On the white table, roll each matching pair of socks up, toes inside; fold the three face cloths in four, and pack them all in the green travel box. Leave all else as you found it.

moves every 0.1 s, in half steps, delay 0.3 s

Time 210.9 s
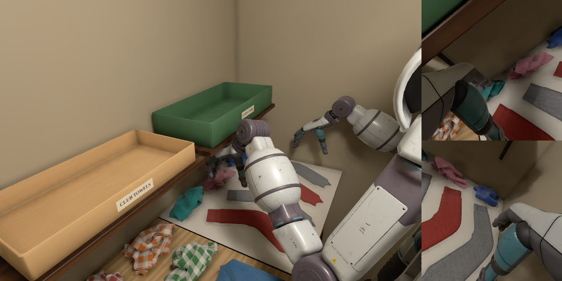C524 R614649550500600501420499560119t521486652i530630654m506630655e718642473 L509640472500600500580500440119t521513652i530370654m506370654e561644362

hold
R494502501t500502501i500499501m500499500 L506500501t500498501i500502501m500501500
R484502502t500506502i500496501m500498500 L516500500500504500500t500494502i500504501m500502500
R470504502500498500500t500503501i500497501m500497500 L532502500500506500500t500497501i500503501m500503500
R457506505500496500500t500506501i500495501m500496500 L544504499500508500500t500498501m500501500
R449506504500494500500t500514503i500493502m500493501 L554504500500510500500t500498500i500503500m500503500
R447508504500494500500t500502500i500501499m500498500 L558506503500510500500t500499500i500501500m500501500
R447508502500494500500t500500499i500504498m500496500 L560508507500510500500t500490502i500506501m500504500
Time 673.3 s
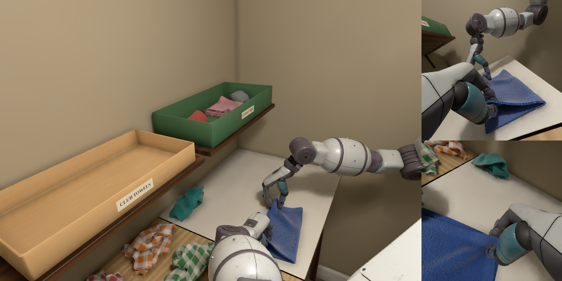C524 R560676476511597477413520545000t522549652i530569654m506570653e690636480 L537675426529590533462543418000t522450652i530430655m506433653e528589290

R498500502 L494500503
R496500504 L491500505498502500500
R496500504498500500500 L491502505
R496500502 L493500505
R496500502 L494500503e495494505
R498500502 L496498502500500502500
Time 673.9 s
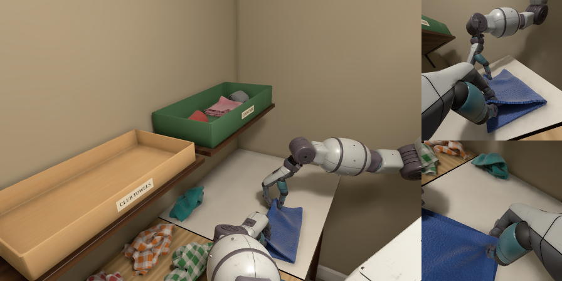C524 R559676477511597477413521545000t522549652i530569654m506570653e689635480 L536675427529590532461542418000t522450652i530430655m506433653e527589291

hold
hold
hold
L500500500
Lt500494498i499508497
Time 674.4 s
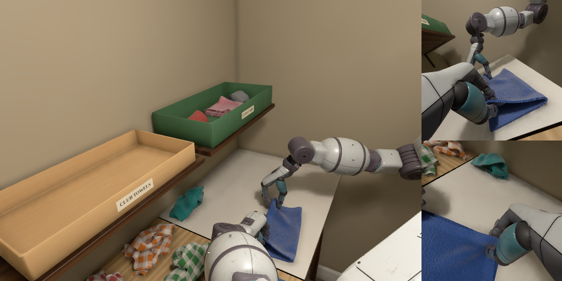C524 R559677477511597476413521545000t522549652i530569654m506570653e689635480 L535675427529590532461542418000t522450652i530430655m506433653e526588292

Lt500495499i499507498
R498500500t501507498 Lt500496499i500506498m500499501
R496500502t500502500i500498500m500501501 L498500498t501500500i500503499m500497501
R496498502t500494501i500504501m500505501 L498500496t500505501i500498500m500495502
R496498504t500492501i500505501 L498500496502500498500t500508501i500495500m500493501
R494498503t500492501i500506501 L498500496i500496500m500496501
R492498503t500493500i500506500m500505500 L499500494t500507501i500494500m500495500
R492498503t500497500i500503500m500503500 L495498493t500502500i500498500m500499500
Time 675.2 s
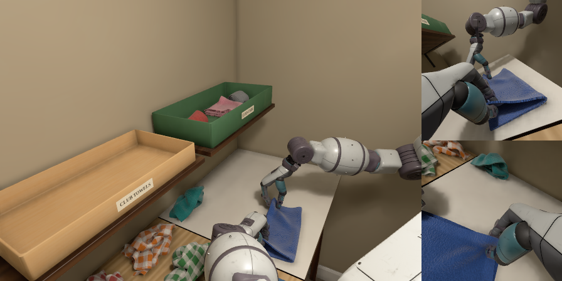C524 R558676477511597477413521545008t522545653i530572654m506573654e688635480 L535675427529590533461542418006t522454653i530429655m506428655e527589292

R492496503t500495500i500505500m500505500 L497498494500498500500t500504500i500496500m500496500
R492498503t500498500i500502500m500502500 L497500494t500502500i500499500m500498500
R492496503t500495500i500505500m500505500 L497498492500498502500t500505500i500495500m500495500
R492496503t500497500i500502500m500503500 L495496489t500502500i500498500m500498500
R489492505502502502500t500494500i500505500m500506500 L495496487498500504500t500505500i500495500m500496500
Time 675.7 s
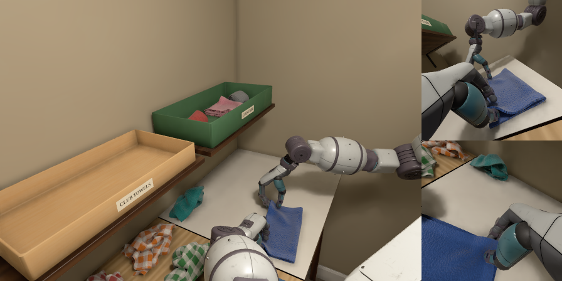C524 R556676478511597476413521545022t521537653i530579655m506579654e686635480 L534675425529590533462543418018t521461653i530423655m506423655e527589290

R487492507t500497500i500502500m500502500 L495496487497498506500t500501500i500499500m500499500
R485490506502504504500t500495500i500505500m500505500 L496494485497498508500t500505500i500496500m500495500
R487490507502504504500t500498500i500503500m500502500 L496492485497498508500t500502500i500499500m500498500
R489492505502504502500t500495500i500506500m500505500 L495494487t500505500i500495500m500495500
R494496503t500495500m500504500 L497496492498498504500t500507500i500493500m500493500
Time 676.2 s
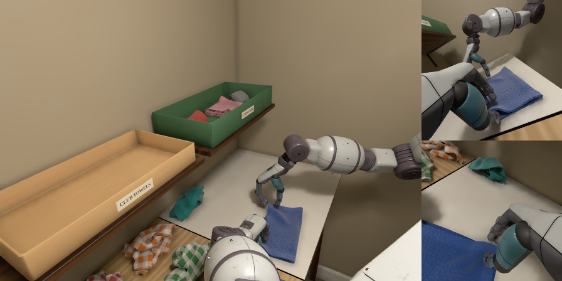C524 R553674480509597477413519546032t521532653i530584655m506584654e684635480 L533674422525591532461540417027t521465653i530419655m506419655e527586287

Li500493500
R498500500
hold
hold
hold
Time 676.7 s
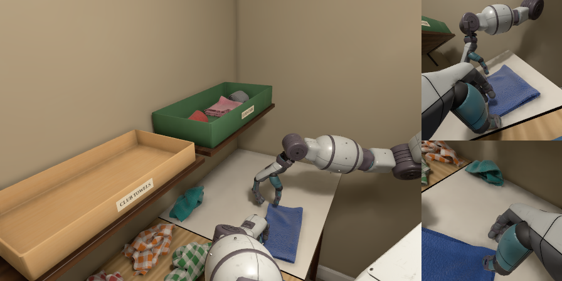C524 R551673480508597478414518548044t521526653i530590655m506590654e683635480 L532673420522593531461537416043t521474653i530410655m506410655e527583285

R500496502500502502500 L510502501496500504500
R499494506500502504500 L522502501493498509500
R499488512499504506500 L536502500488496515500e477460507
R500484518499506506500 L542504499484496516500e470448515
R499480522499508506500 L540504501484498514500e467448526
R499478526499508508500 L532506500487498511500
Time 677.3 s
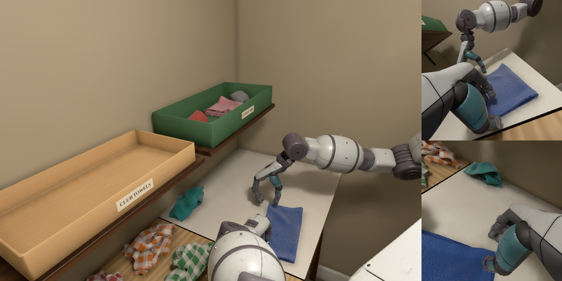C524 R551672481505597477414516549044t521526653i530590655m506590654e683635480 L536674420517595527460531414044t521474653i530410655m506410655e525580286

R501480526499510508500 L526508499487498509500
R501480528501510510500 L522510499487500507500
R501478526501508508500 L514506502491500505500
R504486521501506506500 L508506501494500501500
R501492510 L502504500
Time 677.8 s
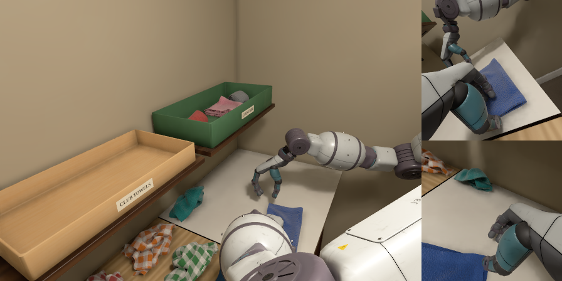C524 R550666488497597477417511555044t521526653i530590655m506590654e686635481 L543676420507599516459517410044t521474653i530410655m506410655e518569292

hold
hold
R500500500
hold
R500498502500500502500
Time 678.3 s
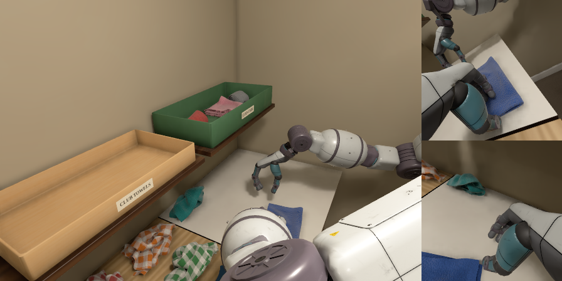C524 R550664490494597478419508558044t521526653i530590655m506590654e688635481 L544677420506599513459514410044t521474653i530410655m506410655e517569294

R499494506498502504500
R500486516497504508500e507506489
R502478530497508512500e509516475
R509472543496510514500e513524461
R517470558496514516500e516528452
R528468572496518520500e519530446 L500498500
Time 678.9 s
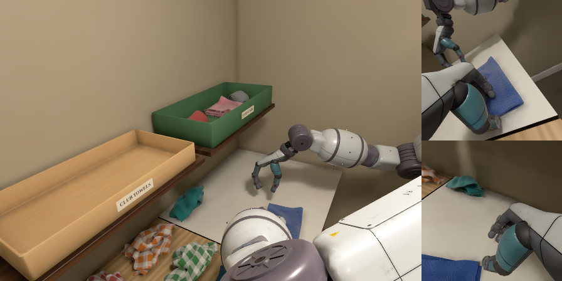C524 R550662492490597476419506559044t521526653i530590655m506590654e689636479 L544677420506599513459514410044t521474653i530410655m506410655e517569294

R541474579496520520500e523532440
R555484581498522516500e525530439
R559486580500522514500e523526440
R560492572501520510500e520520446
R556502557501516508500e517516456
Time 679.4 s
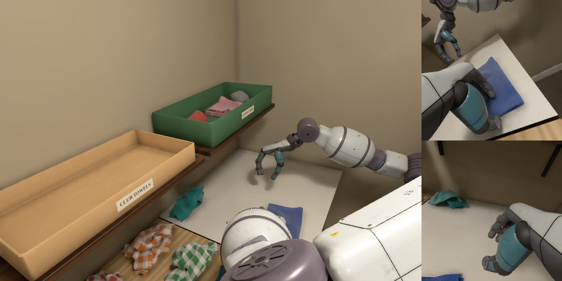C524 R556655509472593475428497569044t521526653i530590655m506590654e694643466 L545677420506599513459514410044t521474653i530410655m506410655e517569294

R540500539502512504500e512512469
R522502521e506506485
hold
hold
R498500498500500500500
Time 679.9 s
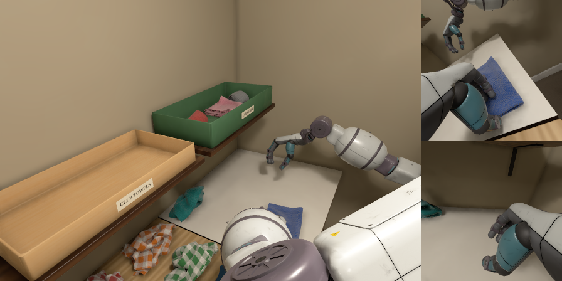C524 R569653523462590480439491579044t521526653i530590655m506590654e697647456 L545677420506599513459514410044t521474653i530410655m506410655e517569294

hold
hold
hold
R498496500
R498494502
R498494502
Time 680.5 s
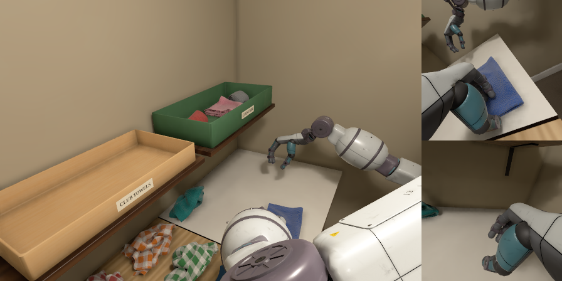C524 R569653523462590480439491579044t521526653i530590655m506590654e697647456 L544677420506599513459514410044t521474653i530410655m506410655e517569294

hold
hold
L500502500
L502506500498500502500
L502508500
L502506502
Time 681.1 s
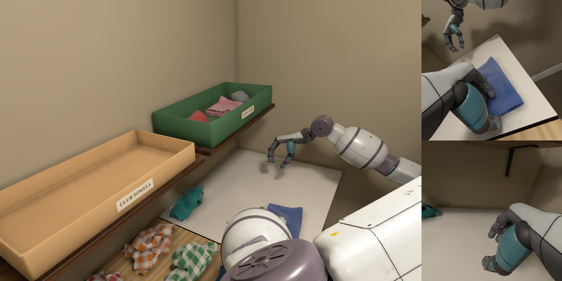C524 R568652524462590480439491579044t521526653i530590655m506590654e697647457 L544677420506599513459514410044t521474653i530410655m506410655e517569294

L500506500498500500500
L502506500e495496509
hold
L502506500
Lt501501500
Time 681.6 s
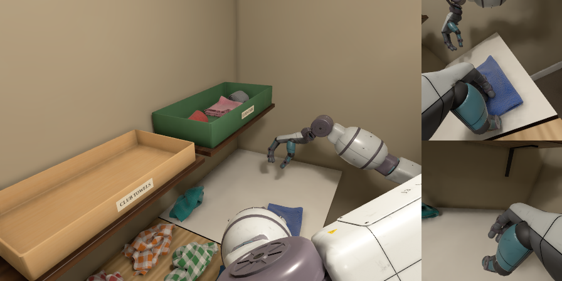C524 R569652524462590480439491579044t521526653i530590655m506590654e697647457 L545678420505599511459512410044t521474653i530410655m506410655e517568296

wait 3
L502506502t501502501i500499500m500499500
L504506504500500500500t502503501i500498500m500498500
L505506507m500497500
L505508509500500502500t501503500
L505510507498500502500t502503500i500498500m500497500
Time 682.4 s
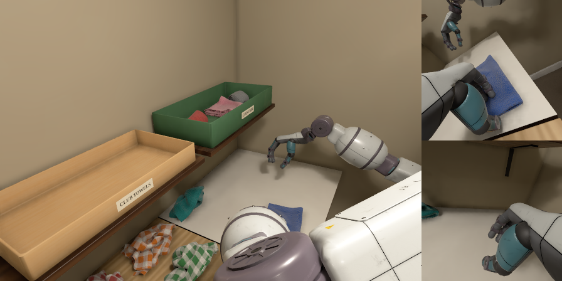C524 R569652524462590480439491579044t521526653i530590655m506590654e697647457 L545678420505599511459512409045t521475653i530410655m506410655e516568297

L505510507
L505510505496500502500t501500500
L504512504496500502500
L504512504496500502500t501498500m500499500
L504512502496500502500t501497500
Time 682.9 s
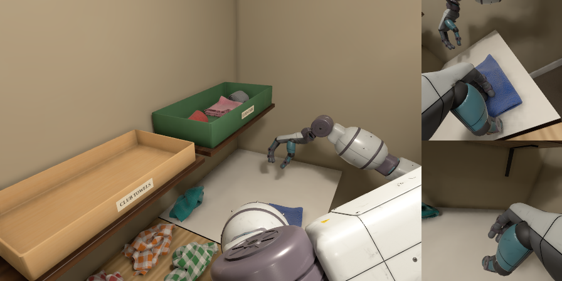C524 R569652524462590480439491579044t521526653i530590655m506590654e697647457 L545678422503600508459509409053t521480653i530407655m506406654e515568300

Lt501496499
Lt501495499
Li500498500
Lt500497500i500497500m500497501
hold
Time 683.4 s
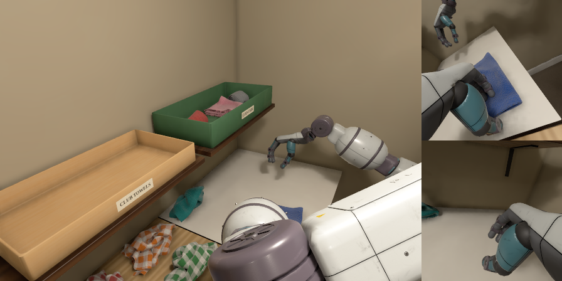C524 R569652523462590480439491579044t521526653i530590655m506590654e697647457 L546678422502600505459505409051t522479653i530408654m506407654e515568302

Lm500497502
Li500497501
L500508502498500500500i500501500m500501501
L502508502t500497500m500500501
L502506504496500500500t500493500i500504500m500501500
L502506504t500489499i500506500m500502500
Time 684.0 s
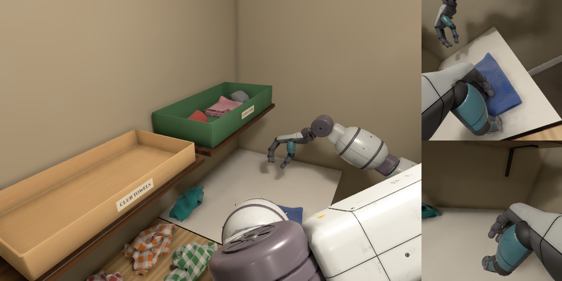C524 R569652523462590480439491579044t521526653i530590655m506590654e697647457 L546678422502600505459505409048t522476653i530408654m506408654e515568301

L502506504t500489499i500506500m500502500
L502506504t500491498i500507499m500503500
L502508502500500500500t500493499i500507499m500503500
L502506502t500495499m500503500
L502506502i500505499m500502500
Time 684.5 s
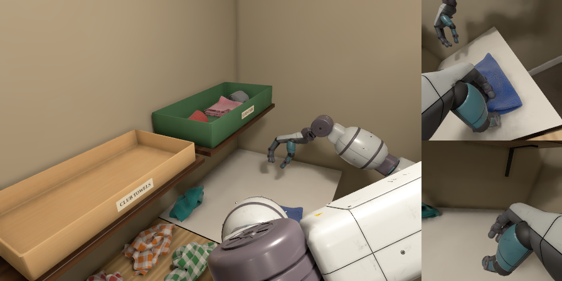C524 R569652524462590480439491579044t521526653i530590655m506590654e697647457 L546678424502600504459505409030t522464652i530414654m506413653e514568303

L502508502t500496499i500505499m500503500
L502508502
L502506502i500504500
L502506502500500500500t500497500m500501501
L502508504i500503500m500501501
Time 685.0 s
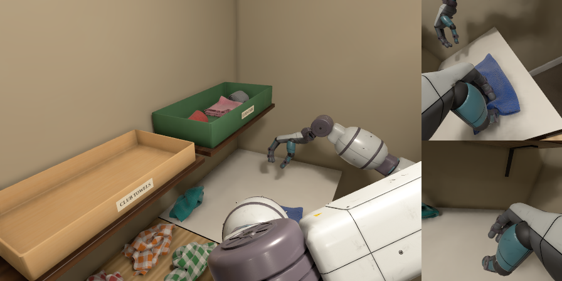C524 R569652524462590480439491579044t521526653i530590655m506590654e697647457 L547678425502600505459505409020t522459651i530420653m506418653e514569303

L502508504t500497500i500503500m500501501
L504508504t500497500i500503500m500501501
L502506504t500496500i500503500m500501501
L502506502500500500500i500503500m500501501
L502508502t501496499m500501500
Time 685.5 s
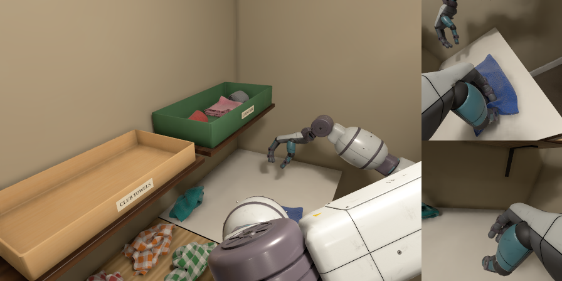C524 R569652523462590480439491579044t521526653i530590655m506590654e697647457 L547678426502600506459506409013t522456651i530424653m506421653e514569304

Lt501496499i500503499m500501500
Lt501496499m500501500
L500506498
Li500502500
hold
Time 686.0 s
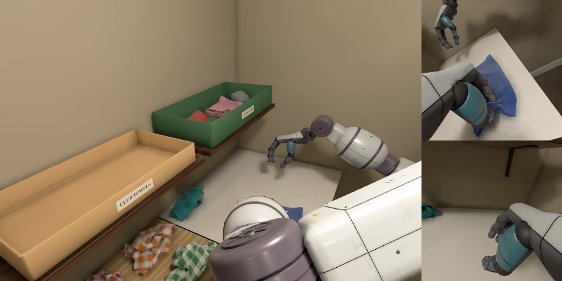C524 R569652524462590480439491579044t521526653i530590655m506590654e697647457 L548678427502600506459507409008t522454651i530426653m506424652e514570305

L500508498t501496499i500503500m500501501
hold
hold
Lt500495499i500503499m500501500
hold
Lm500502500
hold
Li500504499
Lt501495499
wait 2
L502500500t500494498
L504490504m500502500
L505478511498502498500
L506468517
L507462523i499505499
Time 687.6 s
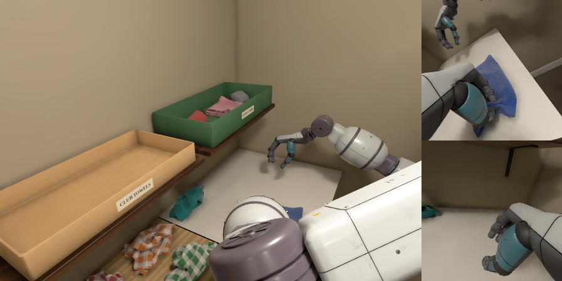C524 R569652524462590480439491579044t521526653i530590655m506590654e697647457 L548678427502600506459506409006t522453651i530427653m506426653e514569304

L511464523
L513466526498500502500
L513468526t501494499m500502500
L513472530498500502500
L514476534496500502500
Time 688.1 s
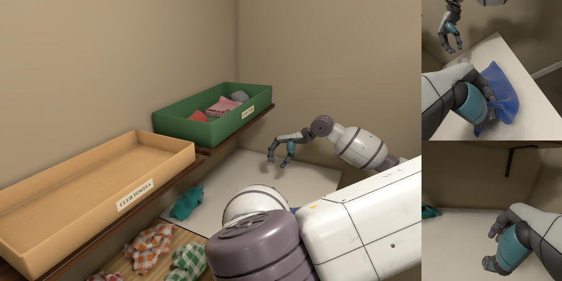C524 R568652524462590480439491579044t521526653i530590655m506590654e697647457 L550670431503600505459506409005t522453651i529428654m506427653e513567307

L516480536494500501500t501493498i500506498m500502499e491492543
L518480538494500503500
L517484540494500503500
L519488541492500503500
L517494540491500505500
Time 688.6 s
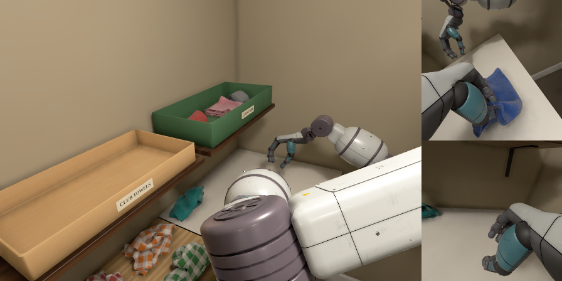C524 R568652524462590480439491579044t521526653i530590655m506590654e697647457 L553663439502600502459502409004t522452652i529428654m506428654e511565316

L517498542491500505500
L517504542489500505500
L517508542487500505500
L519512543487500507500e501500577
L517516540487500507500
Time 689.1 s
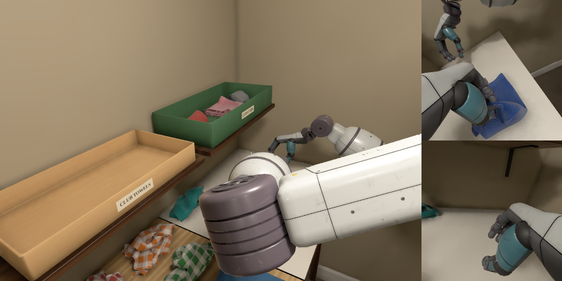C524 R568652524462590480439491579044t521526653i530590655m506590654e697647457 L558661449498600494459494409004t522452652i529428654m506428653e510567331

L518518538487500509500
L516522536485500508500
L516526534483500508500
L512530532483500506500
L511526525487500507500
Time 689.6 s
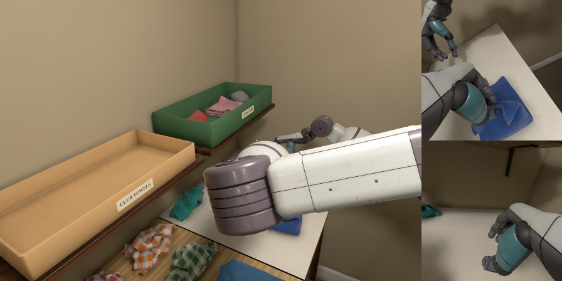C524 R568652524462590480439491579044t521526653i530590655m506590654e697647457 L562665459493598483460481410004t522453652i529428654m506428653e512567350

L508520519491500505500
L505510509496500504500
L502504502
hold
hold
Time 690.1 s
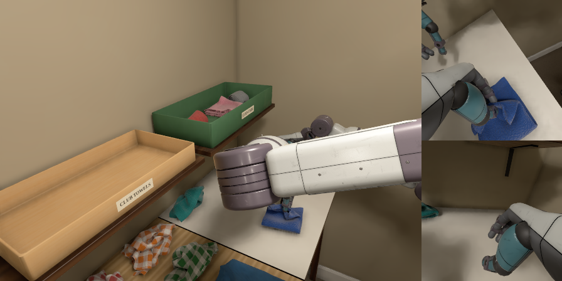C524 R568652524462590480439491579044t521526653i530590655m506590654e697647457 L564671465488595472461469413004t522453652i529428653m506428653e515569363

hold
hold
hold
L500502498
hold
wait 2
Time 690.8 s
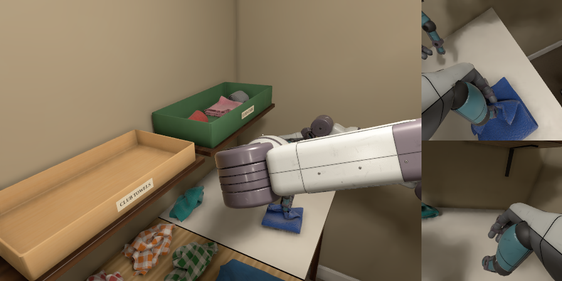C524 R568652524462590480439491579044t521526653i530590655m506590654e697647457 L565671465488595471461469413004t522453652i529428653m506428653e515569363

L502500502498502500500
L504502504498504502500
L505502507498508502500
L507502507496510504500
L507500509496512504500
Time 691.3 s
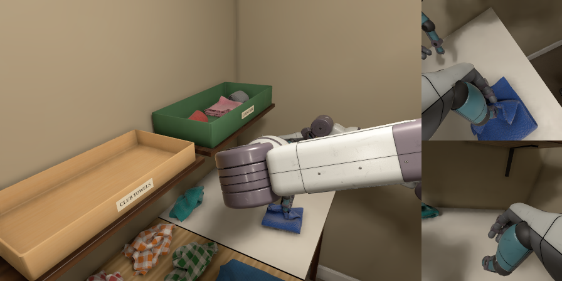C524 R568652524462590480439491579044t521526653i530590655m506590654e697647457 L565671465487595471460468414004t522453652i529428653m506428653e516569363

L509502509496512504500
L507502509496512502500e507490527
L507502509496510502500
L505498509496508502500
L505502505498506502500
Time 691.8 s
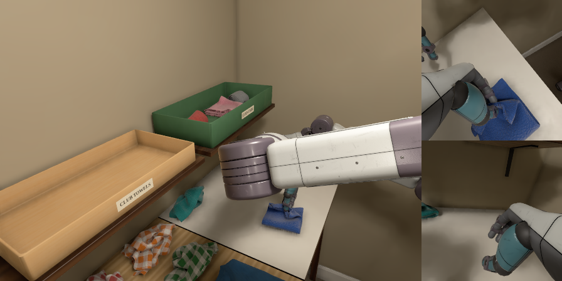C524 R568652524462590480439491579044t521526653i530590655m506590654e697647457 L567672467482593469453464420004t522453652i529428653m506428653e517568369

hold
hold
hold
hold
hold
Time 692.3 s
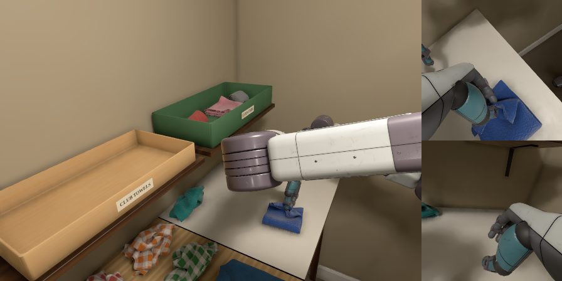C524 R568652524462590480439491579044t521526653i530590655m506590654e697647457 L567672468480593469450463422004t522453652i529428653m506429653e518567372

L502500502t500496498i500503499m500500501
L504500502502500498500t499503501i500499501m500497501
L504500502t499506501i500497501m500496501
L504498502504500496500t499510501i500493501m500493500
L504496504504500496500t500506501i500497501m500498501
L504498504504498496500t500505500i500496500m500497500
L504498504506498497500t500501500i500499500
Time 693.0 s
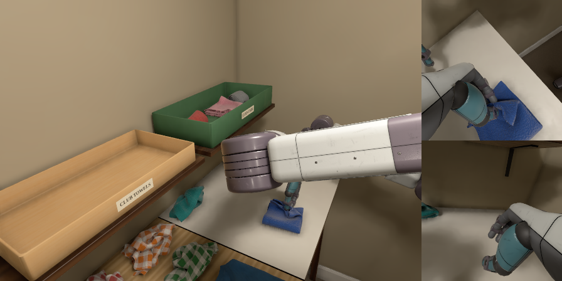C524 R568652524462590480439491579044t521526653i530590655m506590654e697647457 L568672469481593470449465422013t521458653i530425654m506424654e518568372

L502498504506498497500t500504500i500495500m500495500
L502496502506500497500t500501500i500499500m500499500
L502496502506498497500t500504500i500496500m500496500
L502496502507498495500t500501500i500499500m500499500
L502494504507498495500t500504500i500496500m500495500
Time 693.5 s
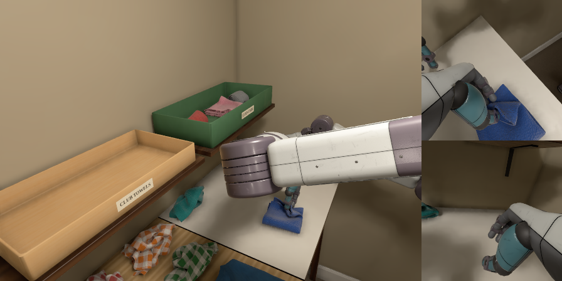C524 R568652524462590480439491579044t521526653i530590655m506590654e697647457 L569671470484595475449470419024t521464653i530419655m506420655e518569369

L502494502507498495500t500501500i500499500m500499500
L502492502509498495500t500504500i500496500m500496500
L502492502509498495500t500501500i500499500m500499500
L502490502511498495500t500505500i500496500m500496500
L502492502509498495500t501501500i500499500m500499500
